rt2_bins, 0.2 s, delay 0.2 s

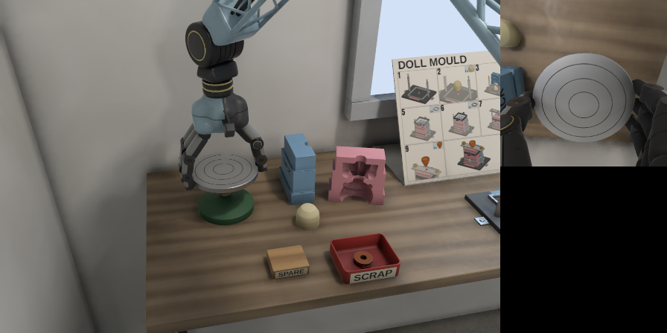R 775 370 107, 0 0 -100, -17 99 0, 143, tips 0 -84 177, 30 77 179, 0 83 178, -30 78 179. Camera -65 332 639, 85 -2 -53, -4 -100 -2

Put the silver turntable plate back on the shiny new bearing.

0 128 128 128 128 128 128 4 128 125 128 128 131 128 128 131 128 128 131 128
